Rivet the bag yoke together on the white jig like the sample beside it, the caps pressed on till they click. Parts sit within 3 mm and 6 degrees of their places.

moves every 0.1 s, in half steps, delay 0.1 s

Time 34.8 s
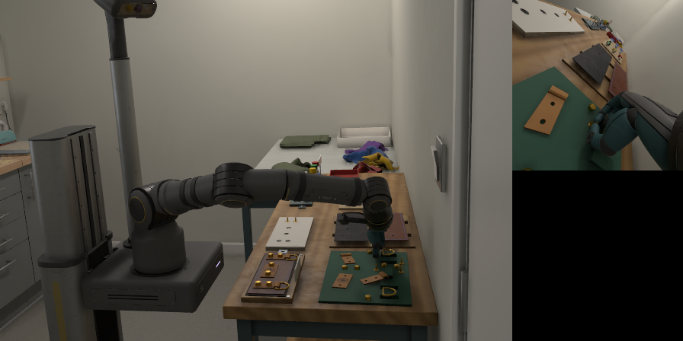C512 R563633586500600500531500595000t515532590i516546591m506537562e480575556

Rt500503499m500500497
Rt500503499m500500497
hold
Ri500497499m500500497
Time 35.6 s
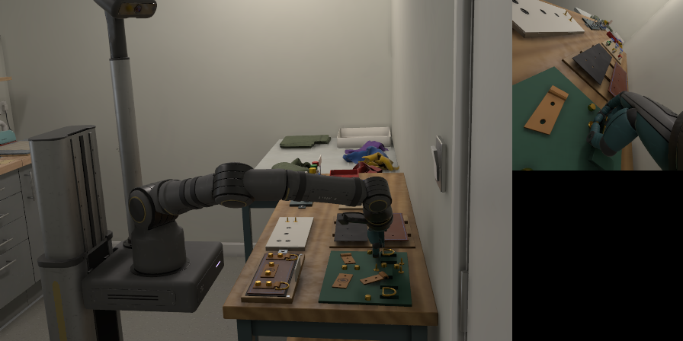C512 R563633587500600500531500595000t515532590i516545591m506537555e480575556

R496466505
R482450520
R465440543499498502500
R444446571497496501500
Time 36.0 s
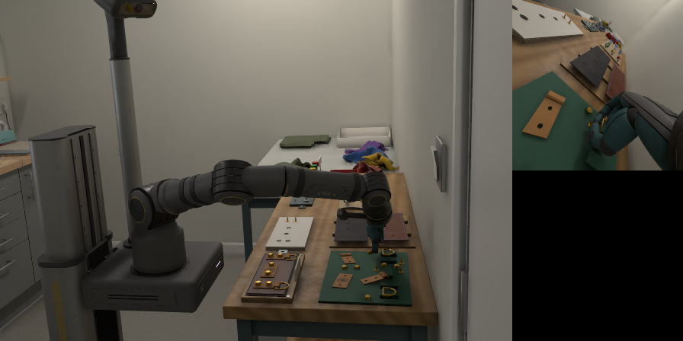C512 R562628588500600500531500595000t515532590i516545591m506538554e478571556

R425460593495494502500e458432496
R415478606494492504500e458436501
R407490614494492504500e461440509
R406496616494492504500e468442518
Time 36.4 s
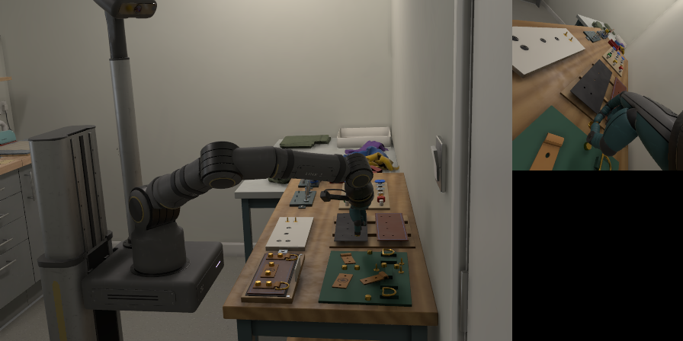C512 R550622602499600497528503596000t515532590i516545591m506538554e472560556

R406500616495492502500e471444524
R406500616495492502500e476448533
R406500616495494502500e480450539
R408500616495494502500
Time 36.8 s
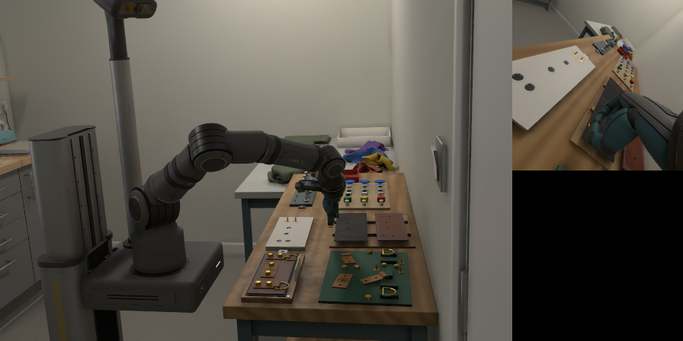C512 R536622621499600493524507597000t515532590i516545591m506538554e467551560

R408502616493492501500
R410506611493492501500
R416512603495492502500
R432522583497494503500
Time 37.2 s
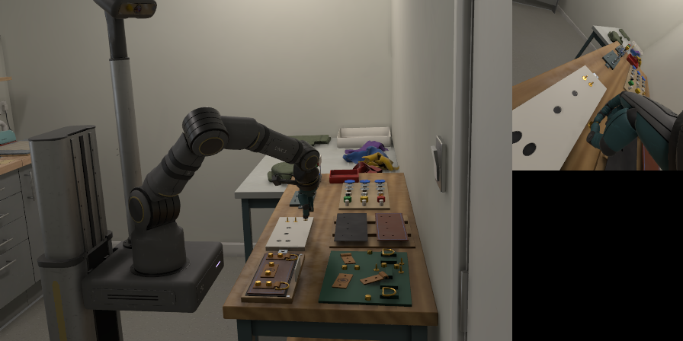C512 R521622639498599489520511597000t515532590i516545591m506538554e466544569

R451530559
R472530533
R488520517500500500500
R496510505
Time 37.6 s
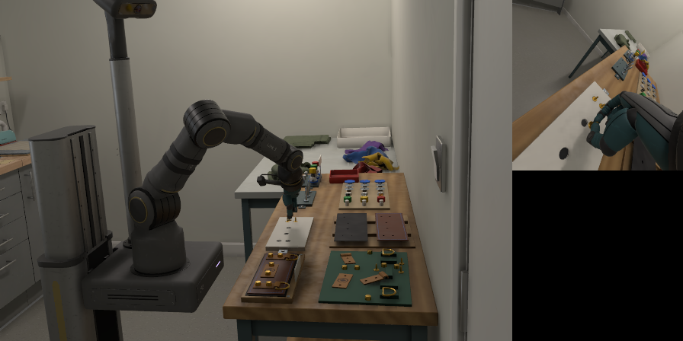C512 R513627648498599488518512598000t515532590i516545591m506538554e467543574

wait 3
R501498498
hold
hold
R502498496
hold
hold
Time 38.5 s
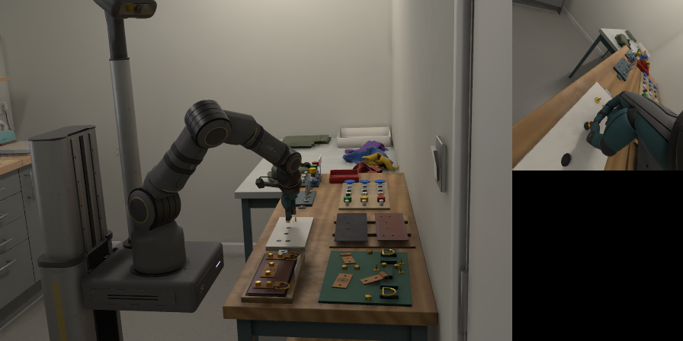C512 R513627649498599488518512598000t515532590i516545591m506538554e467543574

hold
R500508500
R502516501
R502522501
R502520501
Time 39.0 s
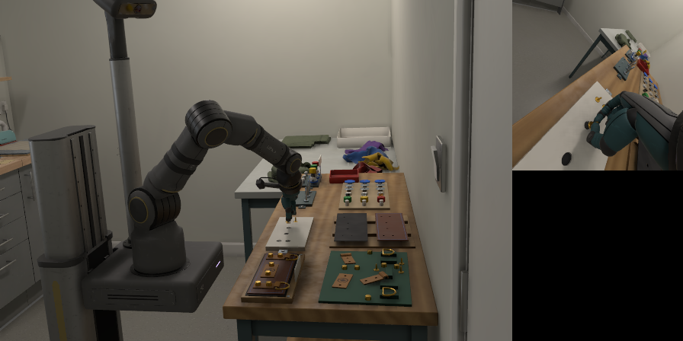C512 R513629649498599488518512598000t515532590i516545591m506538554e468544574

R501516498
R500512500
R500510500
R501506503
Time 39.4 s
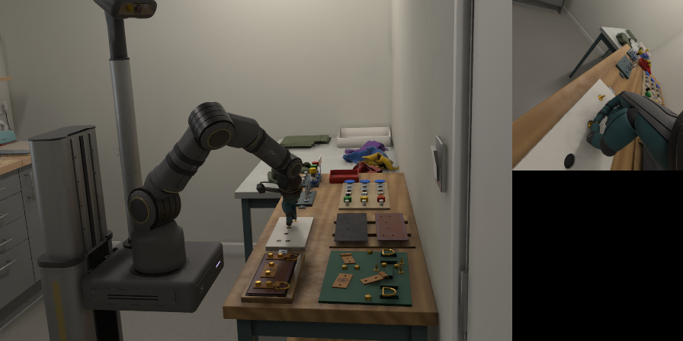C512 R513631649498599488518512598000t515532590i516545591m506538554e469545575

R502502505i501496498
R501500507503500499500
R501502503509500500500
R501500498514500498500
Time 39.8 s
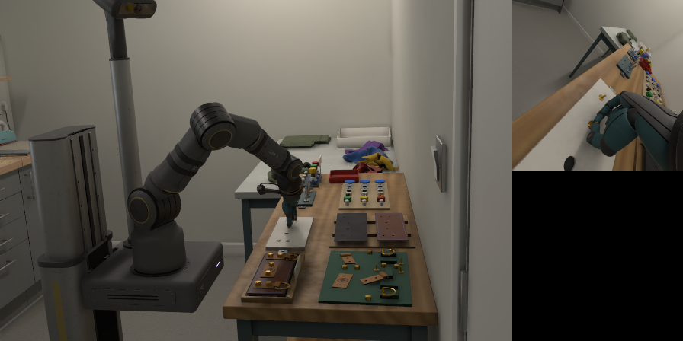C512 R513632650498599488518512598000t514532590i516544591m506538554e470545575

R500500496514500498500
Rt500503499i500498499
Rt500501500i500499500
Rt500499500i500501500
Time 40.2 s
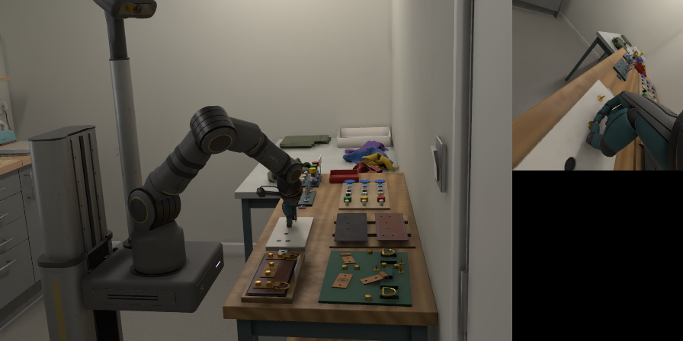C512 R513632650499600495518505598000t514531590i516544591m506538554e470547571

Rt500498500i500501500
Rt500498500i500502500
Rt500497500i500503500
Rt500496500i500504500
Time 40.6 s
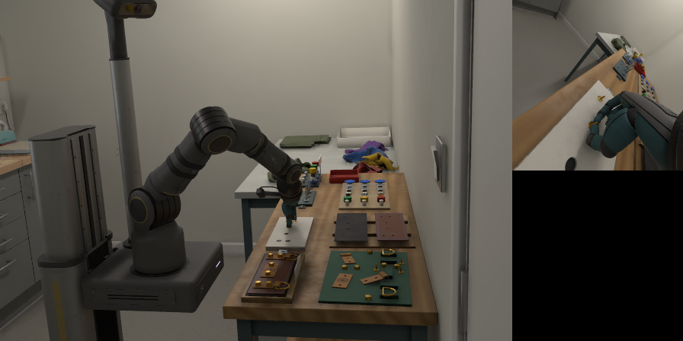C512 R513632650499600495518505598000t514529590i516546591m506538554e470547571

Rt500498500i499505500m500499503
Ri499504500m500499506
Rm500499506
Rm499500505
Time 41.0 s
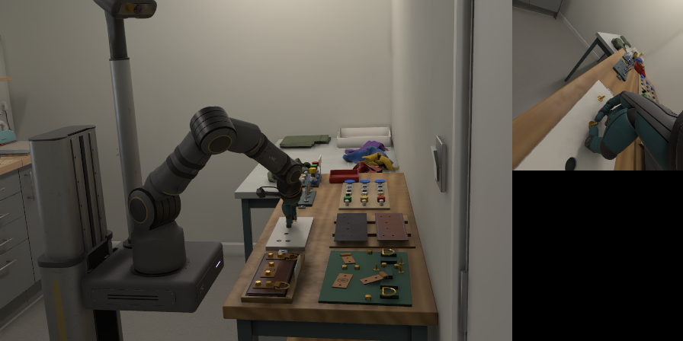C512 R513632650499600495518505598004t514527590i515550591m506537557e470547571

Ri500501500
hold
Rm500500501
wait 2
R503478493
R510456483
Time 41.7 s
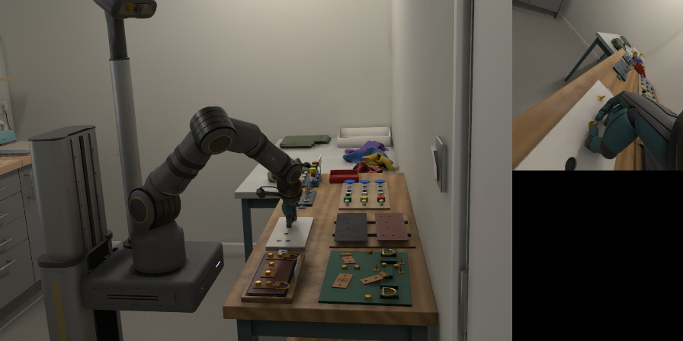C512 R513632650499600495518505598005t514527590i515552591m505536562e470547571

R526440452
R541442424500502500500
R556458396502504501500
R564474378503506499500
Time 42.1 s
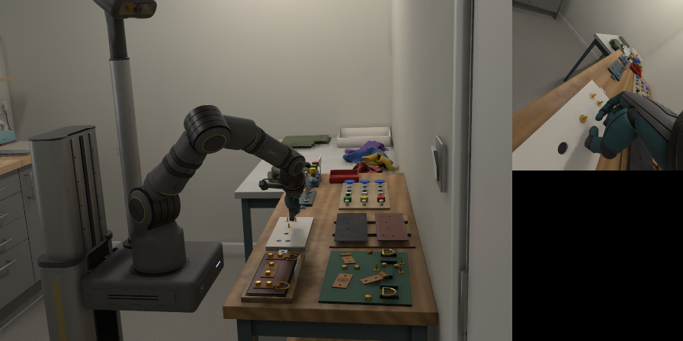C512 R518624642499600495519505598005t514527590i515552591m505536562e465546565

R569488371503508499500
R571496367
R572500366502506501500
R572500366502506501500
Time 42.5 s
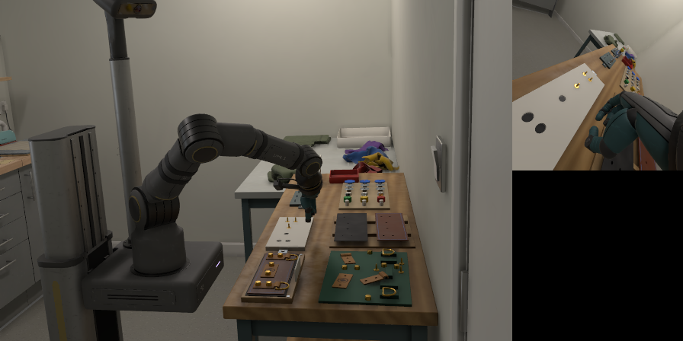C512 R529622622499600497522503597005t514527590i515552591m505536562e464551556

R572500366503506499500
R571500367501506498500
R569500367501506498500
R571500367501506498500
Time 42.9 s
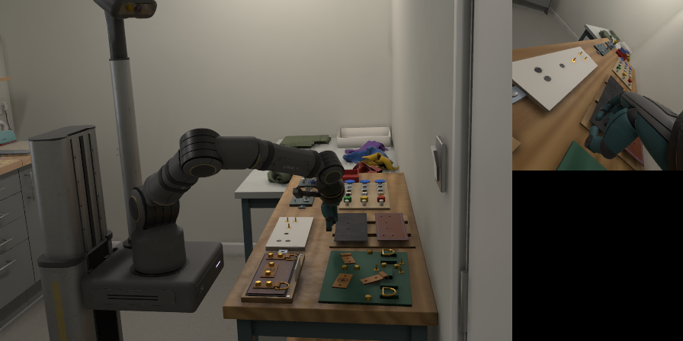C512 R539622604499600498525502597005t514527590i515552591m505536562e464556551

R571500367502508501500
R571502367503508499500
R565506376
R559514389501506498500
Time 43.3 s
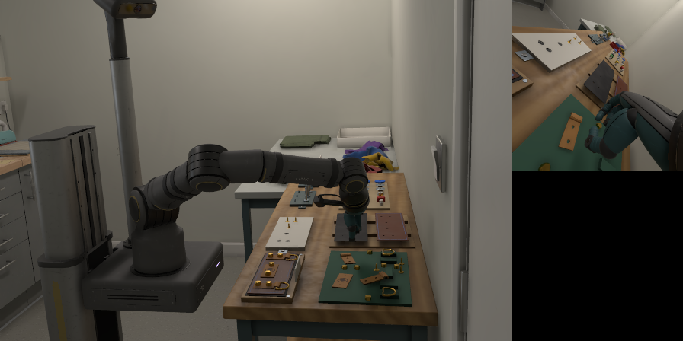C512 R552622581500600500529500596005t514527590i515552591m505536562e471567549

R545522415
R531528442
R517522468
hold
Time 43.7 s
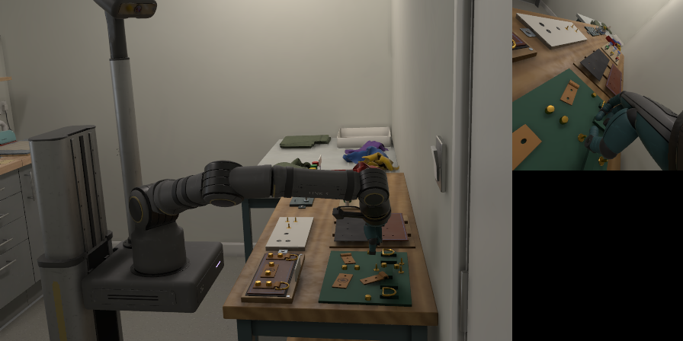C512 R559625567500600500531500595005t514527590i515552591m505536562e476575551

R502504495
hold
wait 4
R499498502
hold
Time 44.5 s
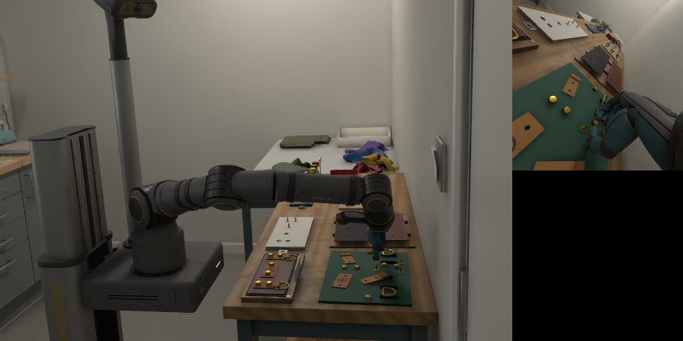C512 R559626566500600500531500595005t514527590i515552591m505536562e477575551

hold
hold
R500510500
R500522500
R500532500
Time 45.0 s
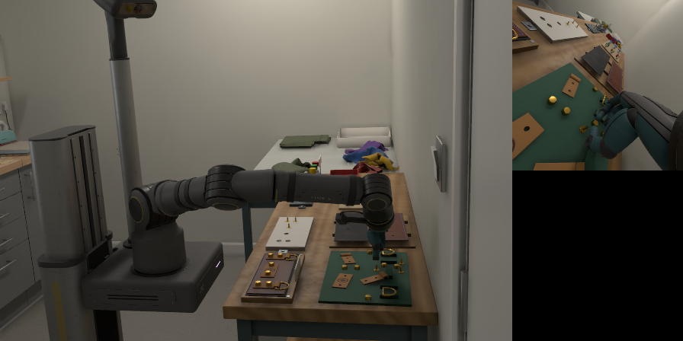C512 R559627567500600500531500595005t514527590i515552591m505536562e477575551

R500534500
R500528500502500501500
R500522500
hold
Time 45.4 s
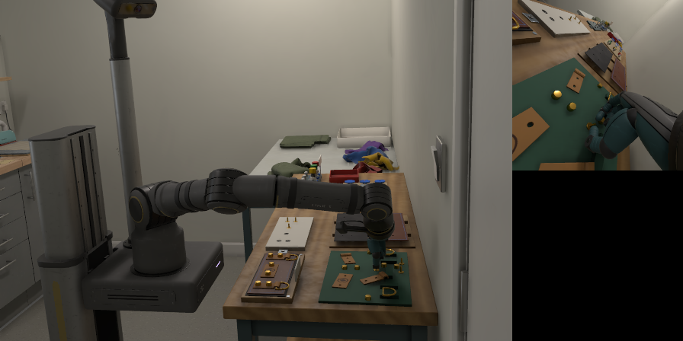C512 R559632567500600500531500595005t514527590i515552591m505536562e477577551

hold
R500502500
Rt501503500i500498500
Rt500505500i500495500
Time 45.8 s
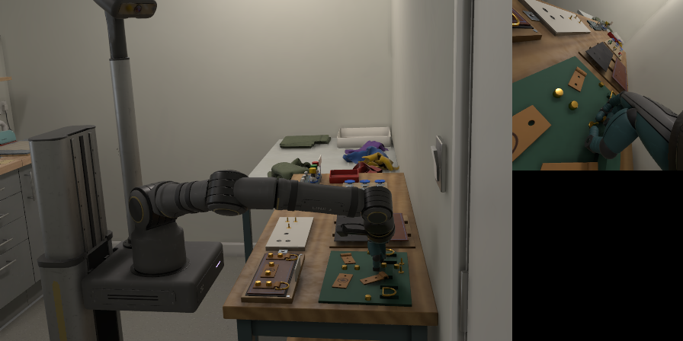C512 R559633567500600501531499595004t514527590i515552591m505536562e477578551

Rt500504500
Rt500503500i500495500
Rt500503500i500495500
Ri500495500
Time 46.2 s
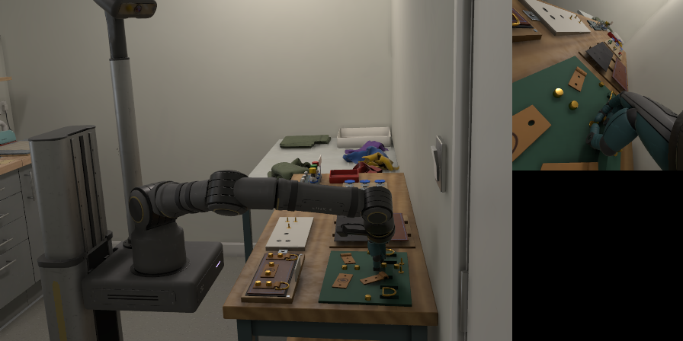C512 R559633567500600501531499595000t514532591i515546592m505536562e477578551

Rt500499500i500499500
Rt501501498i501498498m500500499
Rt501503497i501497497m500500497
hold
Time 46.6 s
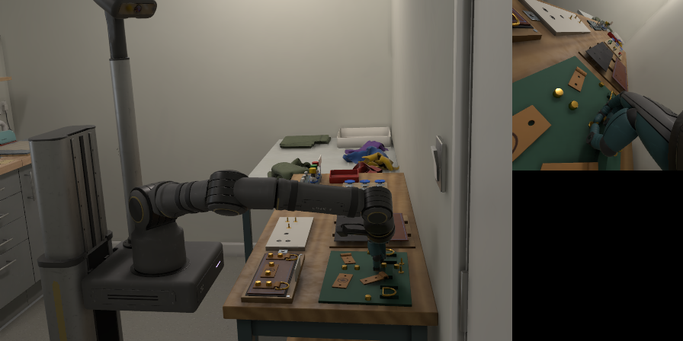C512 R559633567500600501531499595000t515531590i516545591m505536561e477578551

Rt500504499i500497499m500500497
Rm500500497
hold
Rt501503499m500500497
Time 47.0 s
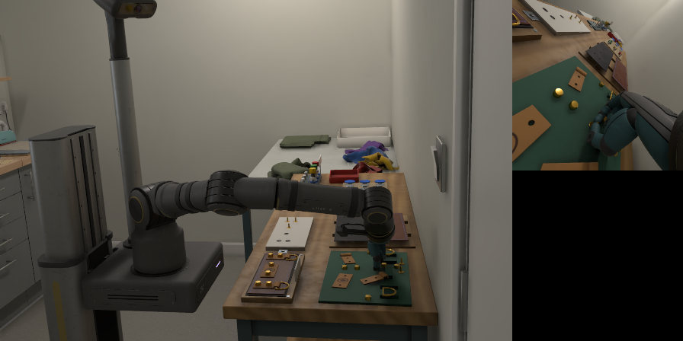C512 R559633567500600501531499595000t514532590i516545592m505537557e477578551

hold
R500498500
R500494500
R499484502
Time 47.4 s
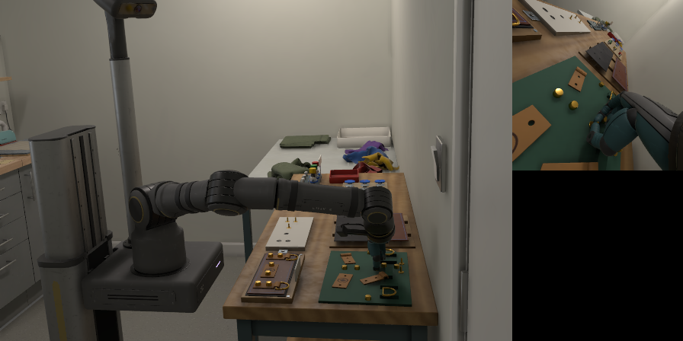C512 R559633567500600501531499595000t515532590i516545592m505537555e477578551

R497468503e495490498
R487452518e484474493
R472442538e467454485
R453444564497498501500e453436483
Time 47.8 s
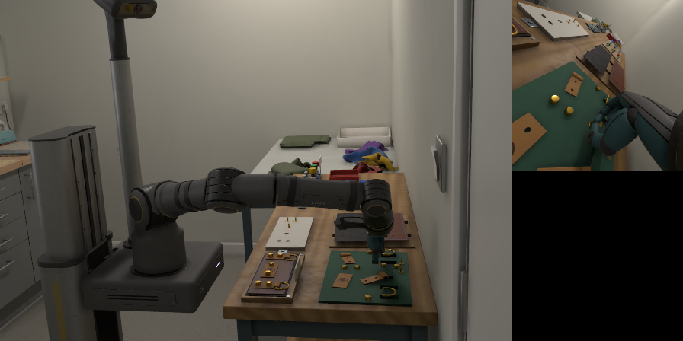C512 R558628568500600501531499595000t515532590i516545592m505537555e476576550

R435458589495494502500
R426476605492492503500
R420490613492492503500
R419496615495494502500
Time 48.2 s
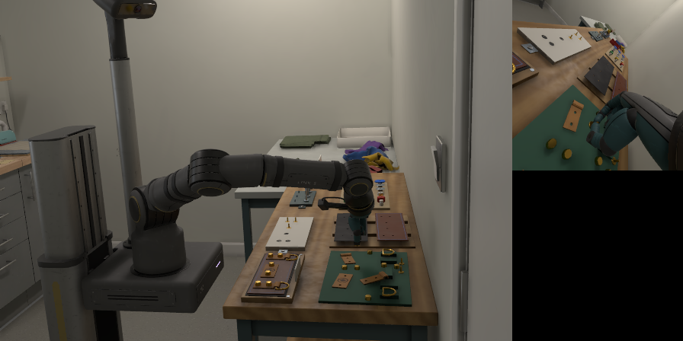C512 R547622584499600497528503596000t515532590i516545592m505537555e467563548

R417500616495494502500
R417500616497494503500
R418502614495492502500
R419500615
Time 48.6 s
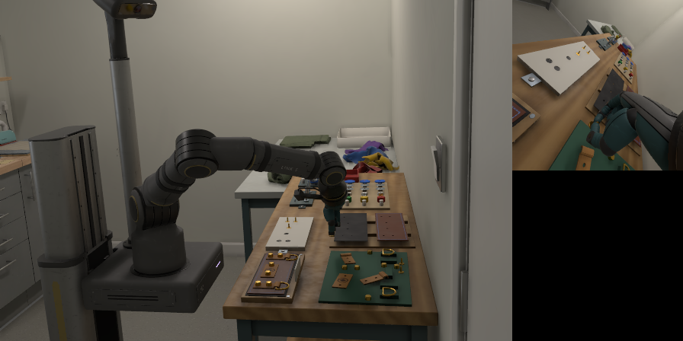C512 R534622602499600494525507597000t515532590i516545592m505537555e461554551

R419500615495494502500
R419500615495494502500e490460537
R419502615495492502500e494462543
R423508608495492502500e500468544
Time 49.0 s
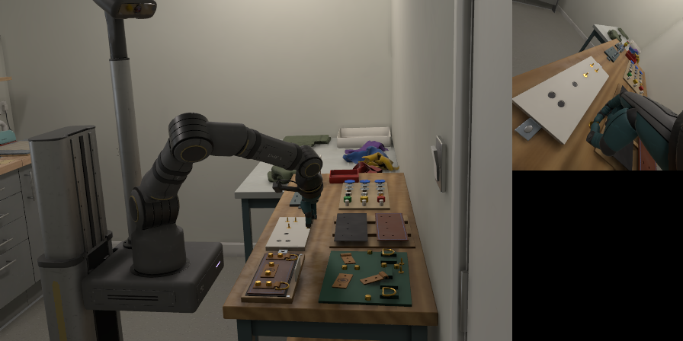C512 R523622618498600491522510597000t515532590i516545592m505537555e459548556

R429516599495492502500
R442522579
R460530554
R478528529
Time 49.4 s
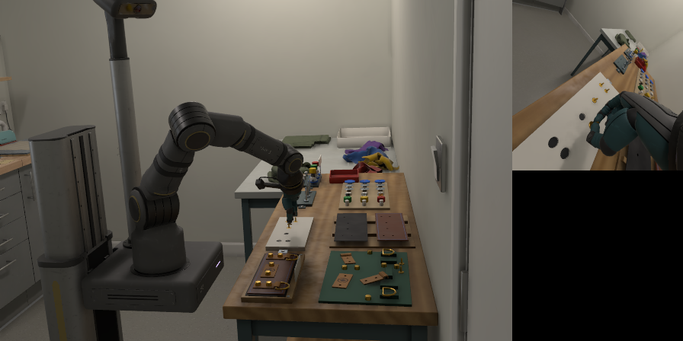C512 R512625634498599487518513598000t515532590i516545592m505537555e459542564

R490520513i501496498m500501499
hold
R500502500
hold
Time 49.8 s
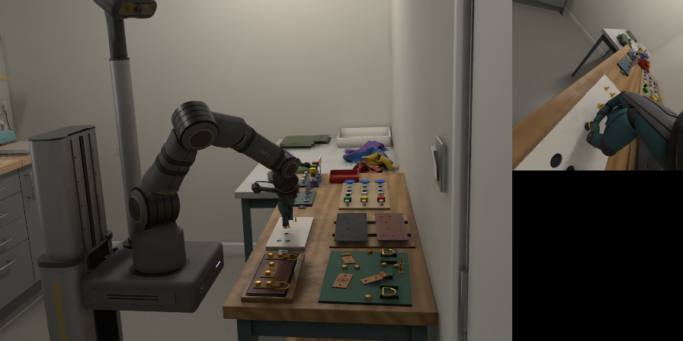C512 R510627636498599488518513598000t515532590i516545592m505537554e460543565

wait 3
R501500498
hold
hold
R503508499
R503516499
R503520499
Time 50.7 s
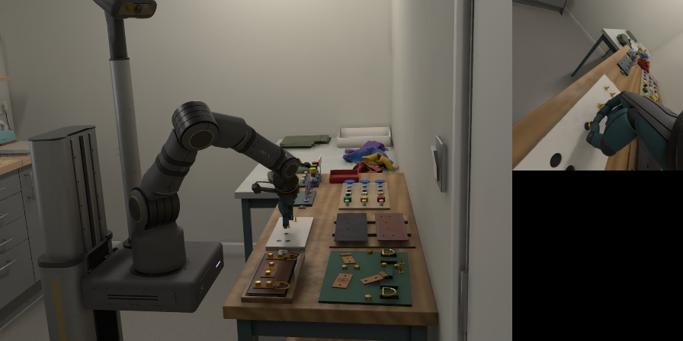C512 R510628636498599488518512598000t515532590i516545592m505538554e461543565

R501520498
R501518498
R501514498
R502508501
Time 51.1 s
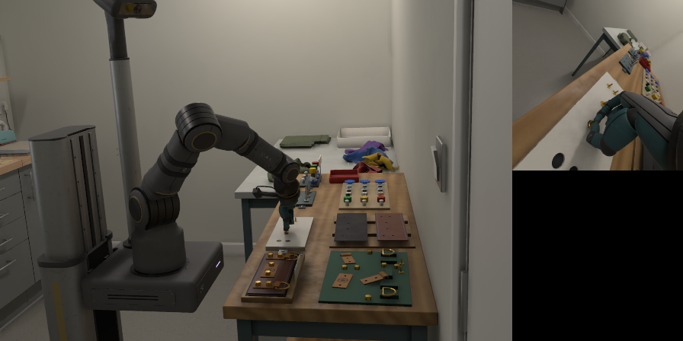C512 R511631636498599488518513598000t515532590i516545592m505538554e463544566

R502504505
R501502507
R501502507503500499500
R501502503509500500500
